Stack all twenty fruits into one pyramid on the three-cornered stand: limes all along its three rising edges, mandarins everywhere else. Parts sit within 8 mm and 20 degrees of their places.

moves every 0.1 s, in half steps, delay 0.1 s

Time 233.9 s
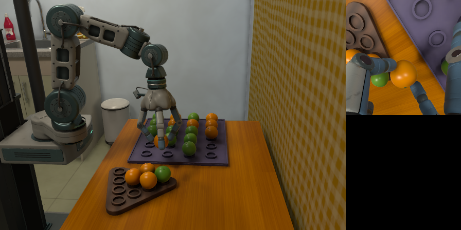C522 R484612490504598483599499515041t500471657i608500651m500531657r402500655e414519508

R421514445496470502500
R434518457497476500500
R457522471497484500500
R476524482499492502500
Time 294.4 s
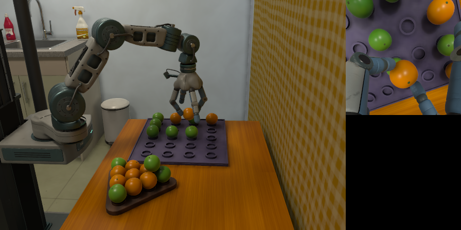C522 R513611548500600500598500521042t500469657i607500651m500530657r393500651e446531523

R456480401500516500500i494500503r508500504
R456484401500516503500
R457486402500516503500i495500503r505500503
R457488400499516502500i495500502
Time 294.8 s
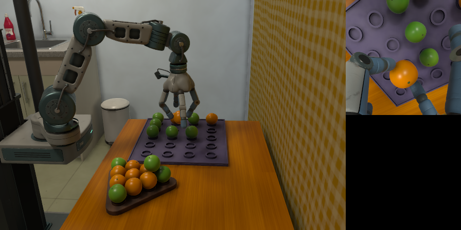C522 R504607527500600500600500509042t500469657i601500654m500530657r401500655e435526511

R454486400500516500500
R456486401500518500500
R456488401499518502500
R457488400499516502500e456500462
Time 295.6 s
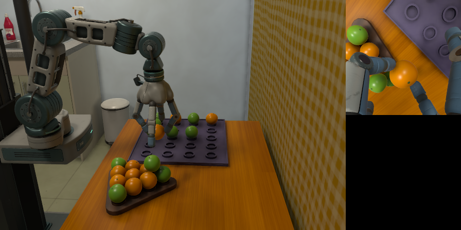C522 R485602484500600500599500485042t500469657i597500656m500530657r402500656e415523496

R456496398499516502500
R457502402500516500500
R463514418500514500500
R471526435500512500500
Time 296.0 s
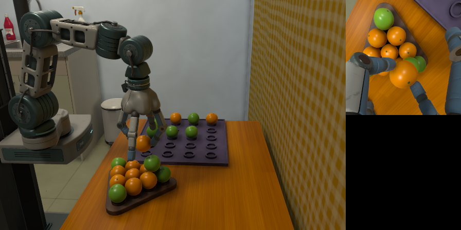C522 R476602464500600501597500474042t500469657i597500656m500530657r402500656e410523490

R482534460499508502500
R491532479
R497518495
hold
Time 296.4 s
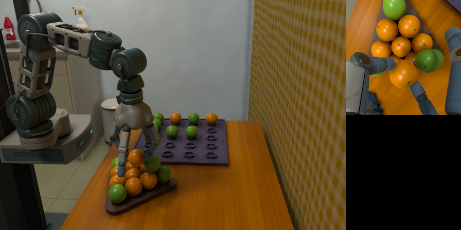C522 R474609458499600500596501471042t500469657i597500656m500530657r402500656e411524488

hold
hold
hold
R500514500
R500528500
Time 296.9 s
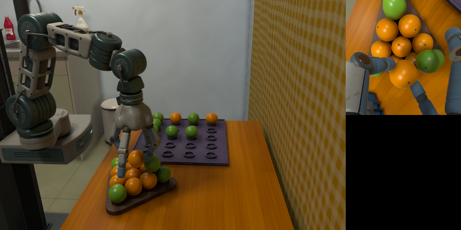C522 R473609458500600500596500471042t500469657i597500656m500530657r402500656e411524488

R500532500
R500528500
R500522500
R500516500t500504499m500493498
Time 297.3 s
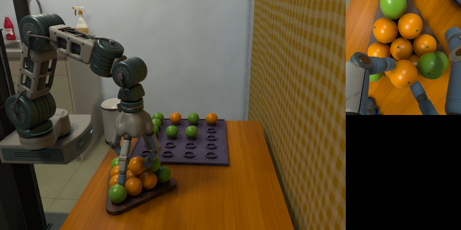C522 R473615458499600500596501471042t500469657i597500656m500530657r402500656e413525487

R500508500t500501499m500498499
Rt500499500m500501500
Rt500497500m500503500
Rt500495500m500505500
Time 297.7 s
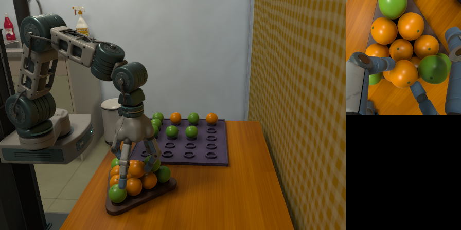C522 R473617458499600500596501471045t500468657i597500656m500532658r402500656e413525487

Rt500493500i512500494m500507500r487500493
Rt500496500i518500490m500505500r485500491
Ri515500491r485500491
R500498500i516500489m500501500r488500491
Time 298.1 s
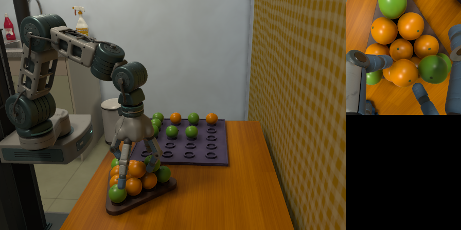C522 R473617458500600500596501471057t500462657i609500650m500538658r391500650e413525487

R500484500i512500491r489500491
R502468504r491500492
R506454524500496500500i505500496r493500494
R512448547500492500500
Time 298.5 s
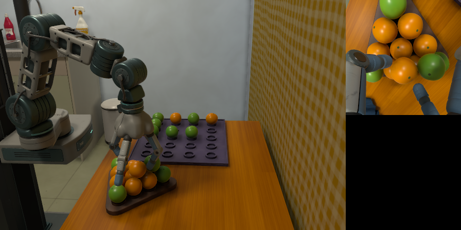C522 R474612459500600500596500471057t500462657i622500640m500538658r379500641e411524488

R517460578500486500500
R521478601500482500500i501500499
R525494612500480500500
R527502613500478500500e509500526
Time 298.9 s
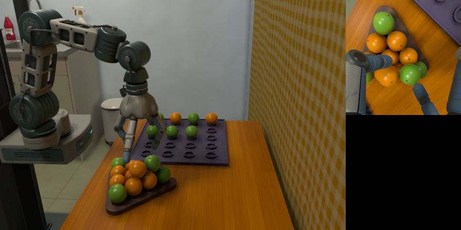C522 R478605476500600500598500481057t500462657i623500639m500538658r376500638e410522495

R527506613502478501500
R527508613503478500500
R528510614503478500500
R527508613500478500500
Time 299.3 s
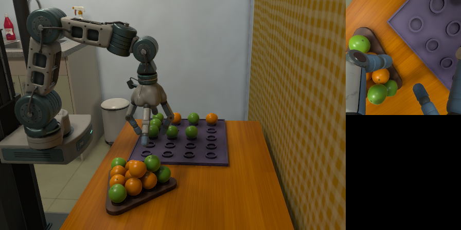C522 R483607501500600500600500498057t500462657i624500638m500538658r376500638e415522501

R526508610500480500500
R527510613500480500500
R527510613501478498500
R527508613501478498500
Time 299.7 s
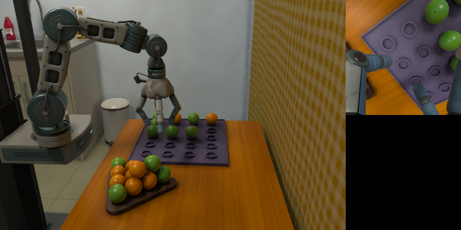C522 R489608525500600499599500513057t500462657i624500638m500538658r376500638e423523509

R525508612502480501500
R527510613502478501500
R527510613501478498500e548520552
R526510610501480498500e548524555
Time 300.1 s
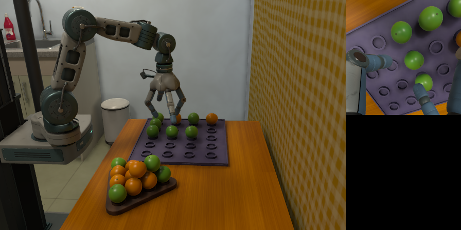C522 R494610549499600500596501528057t500462657i624500638m500538658r376500638e434525520

R525512609501480498500
R526518610501480498500
R523522596500482500500
R518524577500484500500
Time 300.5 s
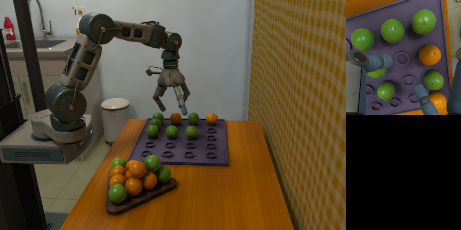C522 R500614572500600500591500542057t500462657i624500638m500538658r376500638e444530534

R514528551501490498500
R506528529501494498500
R502518513
hold
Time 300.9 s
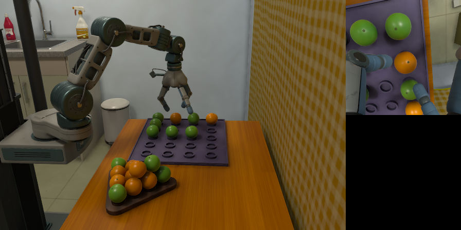C522 R502619582500600499588500548057t500462657i624500638m500538658r376500638e448533539

hold
hold
hold
R498518499
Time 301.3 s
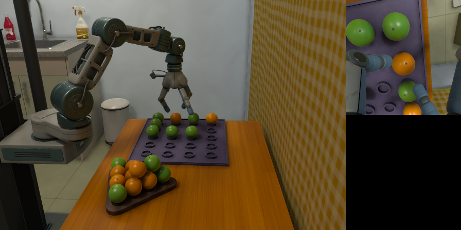C522 R502619582500600500588500548057t500462657i624500638m500538658r376500638e448533539

R498536499
R501544498
R502538501t500504500m500495500
R500526500
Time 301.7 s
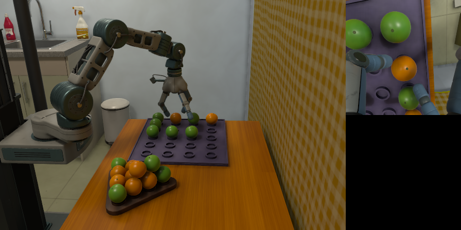C522 R502626582500600500588500548057t500462657i624500638m500538658r376500638e450535541

R500514500t500504500m500495500
Rt500504500m500495500
R500502500t500504500m500495500
Rt500499500m500495500
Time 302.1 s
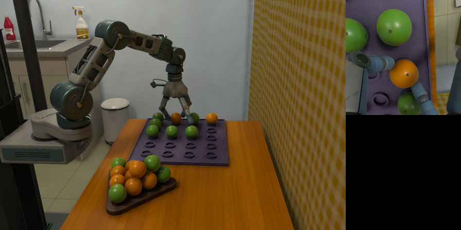C522 R502629582500600500588500548046t500467657i624500638m500532658r376500638e450536541

Rt500501500m500497499
Rt500505498i498500502m500492497r504500504
R500498500t500507498i493500506m500491496r507500506
R500484500t500507498m500490497
R500468497i493500506m500491497r507500505
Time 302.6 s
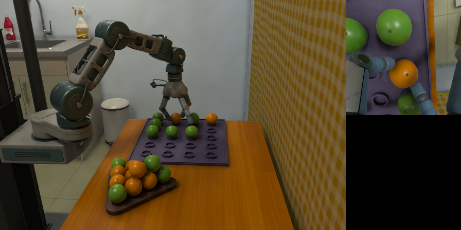C522 R502629582500600500588500548043t500468657i620500641m500530657r380500642e450536541

R496452483i493500505r507500505
R489444464i493500505r507500505
R483446437i493500505r507500505
R477456417i493500505r507500505
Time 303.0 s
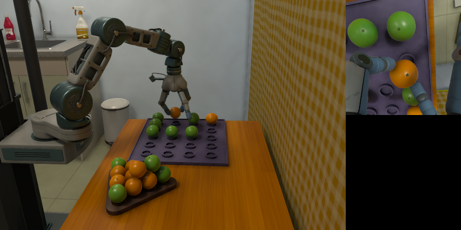C522 R501619577500600500588500548042t500469657i612500648m500530657r388500648e444531534

R473468403i493500505r507500504e450482433
R471476399500498500500i495500503r507500504e448484434
R471482399i499500500r506500503
R473486400i502500499r506500503
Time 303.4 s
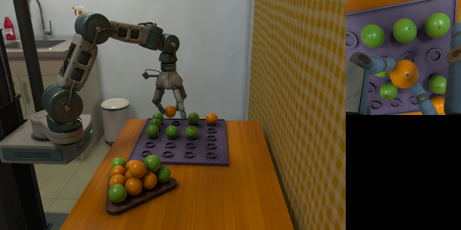C522 R495612556501600500587499549042t500469657i605500653m500530657r396500653e433526520

R471488399i499500500r506500503
R471488396i497500502
R471488399499498502500i499500501
R473488400i498500501
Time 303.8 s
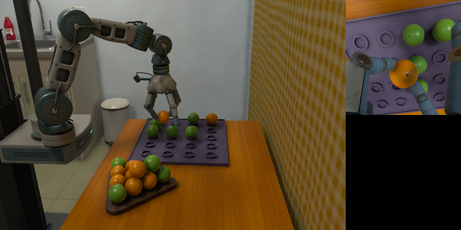C522 R489610534501600500587499549042t500469657i604500653m500530657r402500656e423523510

R471488399i500500499
R471488399i502500499
R473486397i499500500
R473488397i496500502
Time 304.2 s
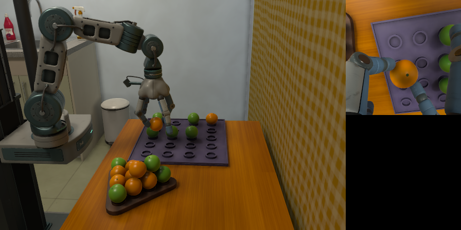C522 R483607513500600500587500550042t500469657i605500652m500530657r402500656e413521502

R471488399500498500500i499500501
R471488399i497500501
R471490399
R474496401i501500499
